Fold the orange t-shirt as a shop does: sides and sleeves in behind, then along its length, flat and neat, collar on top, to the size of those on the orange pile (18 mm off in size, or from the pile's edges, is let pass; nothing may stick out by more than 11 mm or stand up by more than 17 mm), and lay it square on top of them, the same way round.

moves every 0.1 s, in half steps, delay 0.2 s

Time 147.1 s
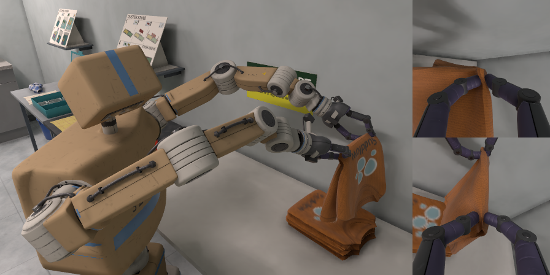C526 R586610439582546534556448436002t500490644i500509644e487571377 L617610467581549470536416460001t500511645i500493643e511574517

hold
R503498489 L503498489498500497500
R511500480499500498500 L510500481495502496500
R516502472 L515502475494502494500
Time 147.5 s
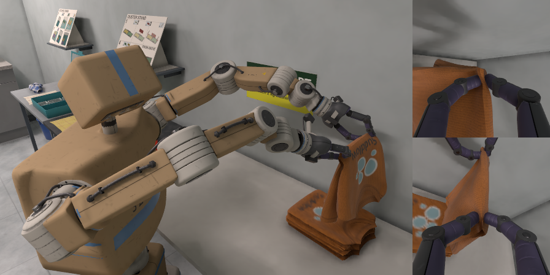C526 R586610439582546534556448436002t500490644i500509644e487571377 L617610467582549469536416460001t500511645i500493643e511574517

R518502471499500498500 L519502473494502494500
R516504472498500497500 L519504473494500494500
R514504473 L517506474493500492500
R514506473 L515508475493500492500
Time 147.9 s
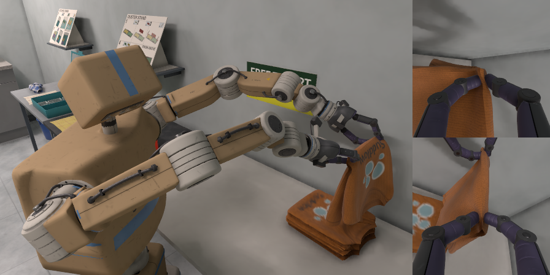C526 R591611434582546534556447436002t500490644i500509644e488573376 L622611462583545467532413463001t500511645i500493643e513577513

R515508475499500498500 L515508478494500494500
R515510475e505514504 L513508479494500494500
R514512476498500497500 L511512480494498494500
R510514478 L508514482494498494500
